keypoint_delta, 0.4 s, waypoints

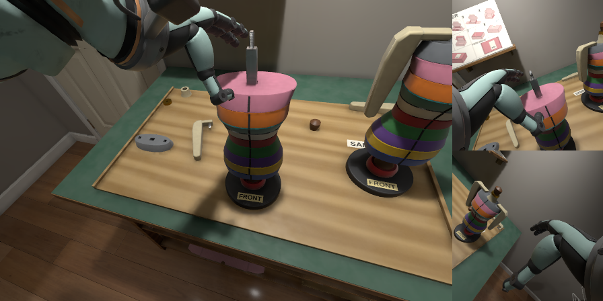R 435 34 51, 4 98 17, 21 -18 96, 81, tips 13 -20 98, 18 98 99, 3 99 100. L -3 139 246, 50 86 10, -17 22 -96, 81, tips 15 -2 94, 23 -108 94, 2 -112 101. Base. Head 18 31. Camera 442, -8 75 65, 99 10 0

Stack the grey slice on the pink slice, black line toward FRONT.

R500500501500501499500501499t500500500i500500500m500500500 L492487499500500499499500499t500499500i497501501m501499499 B500500500 E499500
